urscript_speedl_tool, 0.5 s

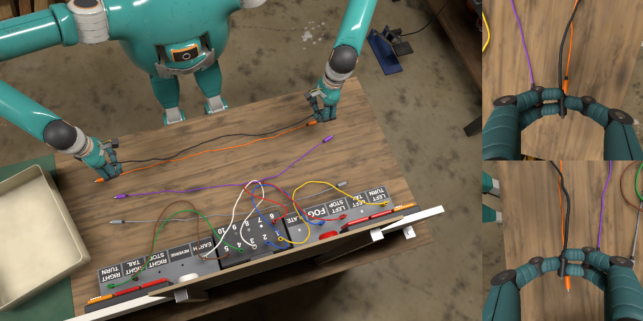R -357 1044 376, 29 96 2, 28 -6 -96, 5, tips 0 -11 128, 12 10 129, -12 10 130. L 252 1040 549, -11 98 -16, -39 11 91, 4, tips 0 11 129, 12 -9 130, -12 -11 130. Base. Camera 1110, 1 94 35, 100 -1 0

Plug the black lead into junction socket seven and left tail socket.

speedl(in_tool([0.196, 0.166, -0.017, -0.43, 0.75, 0.31]), a=5) # right
rq_move(255) # right
set_thumb([0.000, 0.000, 0.000]) # right
set_index([0.000, 0.000, 0.000]) # right
set_middle([0.000, 0.000, 0.000]) # right
speedl(in_tool([0.030, -0.192, -0.065, 0.39, 0.51, -0.48]), a=5) # left
rq_move(255) # left
set_thumb([0.000, 0.000, 0.000]) # left
set_index([0.000, 0.000, 0.000]) # left
set_middle([0.000, 0.000, 0.000]) # left
set_base([0.000, 0.000, 0.000])
